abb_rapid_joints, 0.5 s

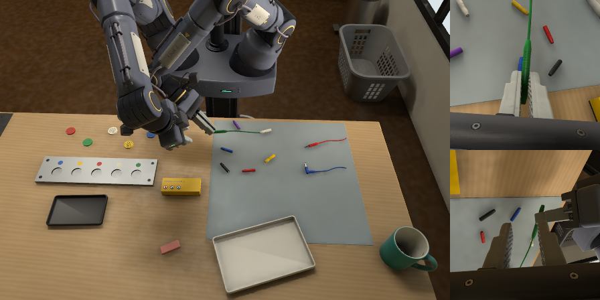R joints -18 54 -1 61 4 91 91, 498 -14 155, -43 25 -87, -87 -38 32, 28. L joints -41 61 8 98 -61 87 -6, 406 38 74, 30 73 -61, 95 -19 23, 8. Torso joints 477. Camera 1022 158 825, -58 -7 -81, -12 99 0
T_ROB_R: MoveAbsJ [-17.7,53.7,-0.6,60.6,4.4,91.1,91.0], vmax, fine, tool0;
T_ROB_R: g_MoveTo 27.7;
T_ROB_L: MoveAbsJ [-41.4,61.2,8.1,97.5,-61.4,87.5,-6.4], vmax, fine, tool0;
T_ROB_L: g_MoveTo 7.9;
Set_torso [477.0];

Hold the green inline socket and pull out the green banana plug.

T_ROB_L: MoveAbsJ [-50.6,74.8,0.6,83.9,-69.5,98.8,-6.7], vmax, fine, tool0;
T_ROB_L: g_MoveTo 0.0;
